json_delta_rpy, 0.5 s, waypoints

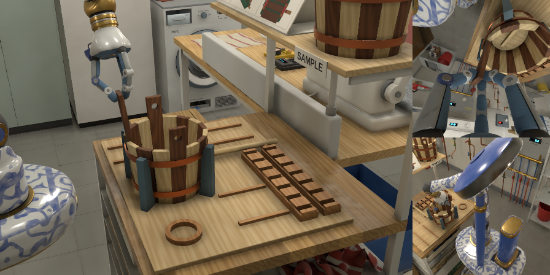R 363 19 1160, 6 -46 -89, 99 -6 10, 6, tips 0 -18 147, 7 4 144, -6 5 144. Base. Camera 171 -1031 1565, 31 84 -44, 93 -36 -2

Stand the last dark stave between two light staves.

{"arm": {"position": {"x": 4.9, "y": -0.3, "z": -64.2}, "rotation": {"roll": 0.2, "pitch": -0.3, "yaw": 0.0}, "grip": 0.00, "thumb": {"thumb_x": 0.0, "thumb_y": 20.0, "thumb_z": -11.0}, "index": {"index_x": -2.3, "index_y": -11.8, "index_z": -4.1}, "middle": {"middle_x": 5.1, "middle_y": -15.7, "middle_z": -7.2}}, "base": {"forward": 0.0, "left": 0.1, "turn_left": 0.0}}
